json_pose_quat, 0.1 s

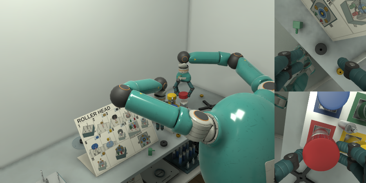R 496 -95 184, -5 -1 -100, 89 46 -5, 49, tips 0 -33 145, 12 33 146, -12 34 146. L 360 184 150, 0 0 -100, 83 -55 0, 56, tips 0 37 145, 12 -36 146, -12 -36 146. Base. Camera -626 893 979, 76 -45 -46, -52 -85 -4
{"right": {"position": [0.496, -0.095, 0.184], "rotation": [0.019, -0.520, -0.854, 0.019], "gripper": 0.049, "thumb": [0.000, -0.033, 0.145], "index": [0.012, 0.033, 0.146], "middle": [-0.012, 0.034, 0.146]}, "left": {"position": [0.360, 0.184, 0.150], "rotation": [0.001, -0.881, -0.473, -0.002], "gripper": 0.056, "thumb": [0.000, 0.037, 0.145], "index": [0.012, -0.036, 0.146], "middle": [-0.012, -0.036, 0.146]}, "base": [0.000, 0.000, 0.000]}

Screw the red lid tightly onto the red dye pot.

{"right": {"position": [0.497, -0.094, 0.184], "rotation": [0.018, -0.520, -0.854, 0.013], "gripper": 0.034, "thumb": [0.000, -0.011, 0.139], "index": [0.012, 0.015, 0.142], "middle": [-0.012, 0.016, 0.142]}, "left": {"position": [0.358, 0.172, 0.103], "rotation": [0.001, -0.873, -0.488, -0.002], "gripper": 0.057, "thumb": [0.000, 0.038, 0.145]}}
